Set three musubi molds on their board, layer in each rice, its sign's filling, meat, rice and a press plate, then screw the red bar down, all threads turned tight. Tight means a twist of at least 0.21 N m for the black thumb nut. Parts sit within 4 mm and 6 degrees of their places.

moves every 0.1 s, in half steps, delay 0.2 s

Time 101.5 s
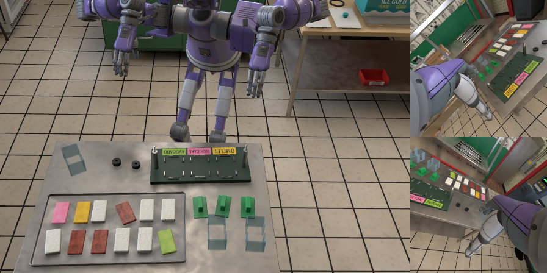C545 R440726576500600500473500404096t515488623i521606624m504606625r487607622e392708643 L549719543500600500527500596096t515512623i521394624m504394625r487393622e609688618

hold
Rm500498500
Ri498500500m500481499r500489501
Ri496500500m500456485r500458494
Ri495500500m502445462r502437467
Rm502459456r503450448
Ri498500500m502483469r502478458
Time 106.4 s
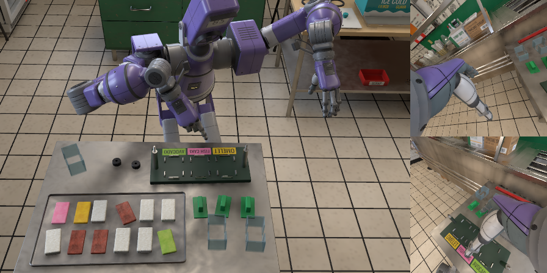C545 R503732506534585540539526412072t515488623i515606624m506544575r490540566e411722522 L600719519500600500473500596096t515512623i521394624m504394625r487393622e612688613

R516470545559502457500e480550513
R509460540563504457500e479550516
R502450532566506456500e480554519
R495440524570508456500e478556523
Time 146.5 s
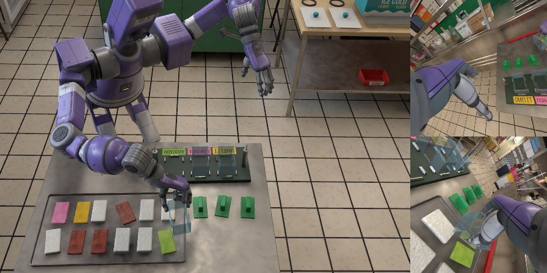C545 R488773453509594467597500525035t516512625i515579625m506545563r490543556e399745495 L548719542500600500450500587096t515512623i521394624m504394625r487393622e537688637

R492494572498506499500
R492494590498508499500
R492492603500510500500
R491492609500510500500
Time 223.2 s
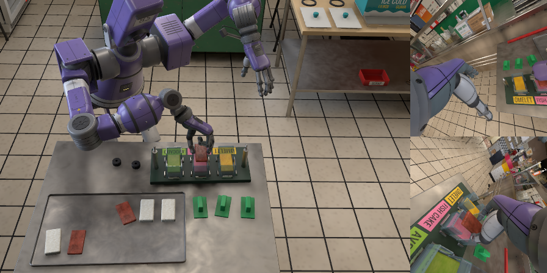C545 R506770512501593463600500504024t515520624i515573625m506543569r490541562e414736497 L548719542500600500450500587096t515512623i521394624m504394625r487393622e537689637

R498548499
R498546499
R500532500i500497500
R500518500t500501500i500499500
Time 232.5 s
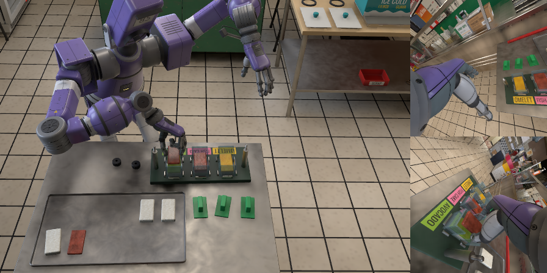C545 R482774511501593464600501505024t515520625i515574626m506543569r490541562e390738494 L548719542500600500450500587096t515512623i521394624m504394625r487393622e537689637

R500534500t501502499
R500518500t500501500i500499500
Rt500499500i500501500
Rt500499500i500502500
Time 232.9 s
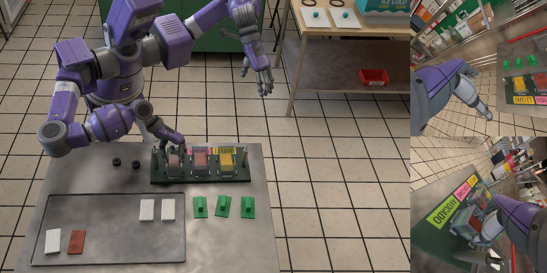C545 R482782511501593464600500505024t515520624i515573626m506543569r490541562e389742494 L548719542500600500450500587096t515512623i521394624m504394625r487393622e537688637

Rt500498500i500502500
Rt500497500i500503500
Rt500494500i500505500m500500501r500500501
Ri500505500m500500503r500500502
Rt500497500m500500504r500500503
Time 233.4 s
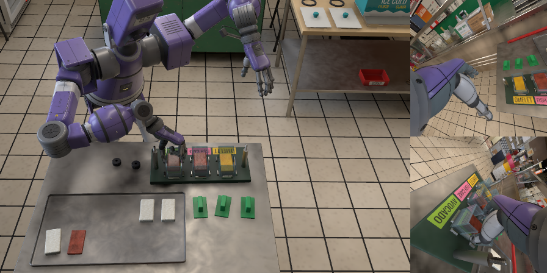C545 R482782511502593464600500505029t515517625i515577626m506543569r490541562e389743494 L548719542500600500450500587096t515512623i521394624m504394625r487393622e537688637

Rr500500503
Rm500500502
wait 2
R500498500
hold
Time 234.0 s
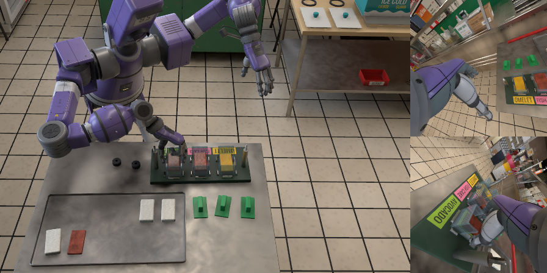C545 R482782511502593464600500505035t515512625i515581626m506543574r490541566e389743494 L548719542500600500450500587096t515512623i521394624m504394625r487393622e537688637

hold
hold
R500488500
R502472501
R502444501
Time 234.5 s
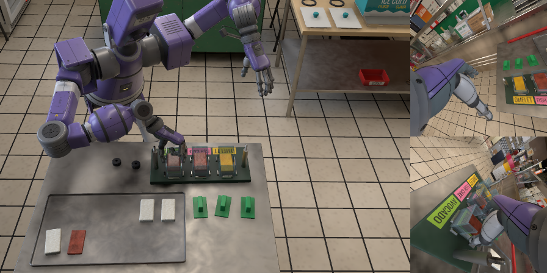C545 R481782511501593464600500505035t515512625i515581626m506543574r490541566e389743494 L548719542500600500450500587096t515512623i521394624m504394625r487393622e537688637

R500422500
R499402497e508440497
R496394494e503432499
R480402477e479444501
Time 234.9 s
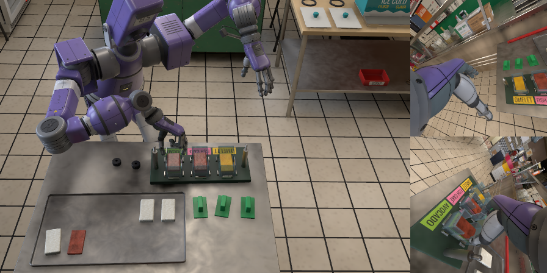C545 R482769511502593464600500505035t515512625i515581626m506543574r490541566e390737494 L548719542500600500450500587096t515512623i521394624m504394625r487393622e537688637

R458426457500502500500
R440466437
R430502425
R427526422
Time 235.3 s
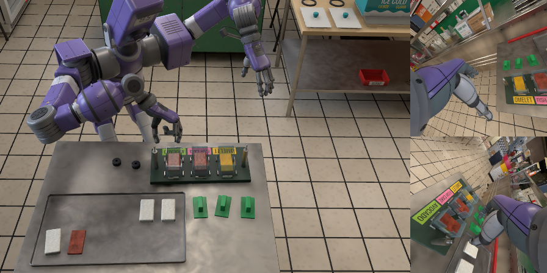C545 R477752506502593464600500505035t515512625i515581626m506543574r490541566e386726494 L549719542500600500450500587096t515512623i521394624m504394625r487393622e537688637

R425532421
R423534420
R425534421e425514530
R425534421e429512532
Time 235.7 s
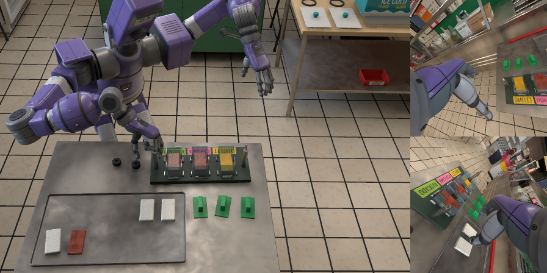C545 R461756489502593464600500505035t515512625i515581626m506543574r490541566e368731497 L548719542500600500450500587096t515512623i521394624m504394625r487393622e537688637

R427532422e440510531
R425532421e447510530
R427532422e458506526
R427534422
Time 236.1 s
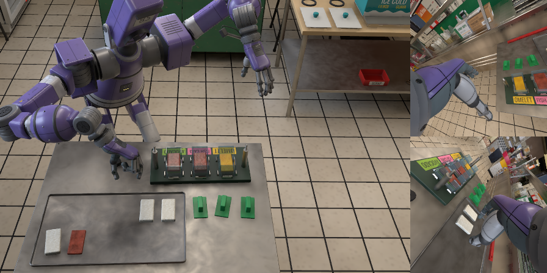C545 R445763472502593464600500505035t515512625i515581626m506543574r490541566e353734504 L548719542500600500450500587096t515512623i521394624m504394625r487393622e537689637

R427532422
R426532424
R425532421
R425532421
